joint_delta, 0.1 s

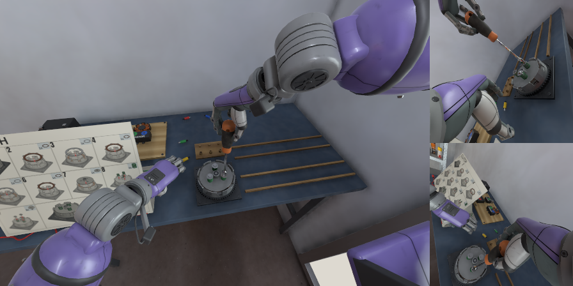R joints 140 60 -115 137 74 -56 53, 397 -124 269, 0 -2 -100, 86 51 -1, 26, tips 15 26 125, 24 67 126, 6 68 125, -10 43 56. L joints 23 31 -33 132 17 -60 -5, 408 47 95, 42 -3 -91, -59 75 -29, 70, tips 15 -4 125, 21 -89 125, 4 -89 125, -12 -90 122. Torso joints 489. Base. Camera 131 -20 540, 65 -17 -74, -25 -97 0

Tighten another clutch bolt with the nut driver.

R492414522533419324864485t502516496i499492498m500492498r500500500 L500501500500501501500501t500499500i500500500m500499500r500500500 B500500500
